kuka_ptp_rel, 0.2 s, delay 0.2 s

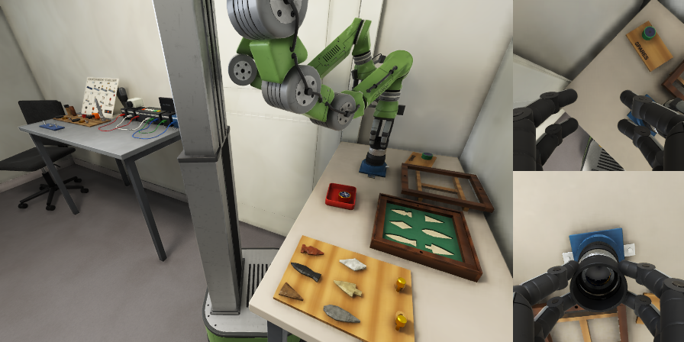R joints -36 23 28 62 118 149 98, 496 105 121, 0 -1 -100, 55 84 -1, 39, tips 20 -27 145, 18 28 145, -18 29 146, -18 -29 146. L joints 8 -32 87 74 125 138 -136, 498 269 241, 35 10 -93, 27 -96 0, 45, tips 18 31 146, 18 -31 146, -18 -31 147, -18 31 147. Torso joints 754. Base. Camera 78 -710 459, -5 87 -49, 100 3 -4

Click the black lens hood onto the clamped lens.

R: PTP_REL {A1 0.06, A2 0.43, A3 -1.47, A4 0.27, A5 1.36, A6 -1.66, A7 1.29}
R: GRIP(24.2)
R: SET_index({index_x 0.0, index_y 0.0, index_z -1.0})
L: PTP_REL {A1 0.01, A2 0.19, A3 -0.07, A4 -0.17, A5 0.03, A6 -0.04, A7 0.02}
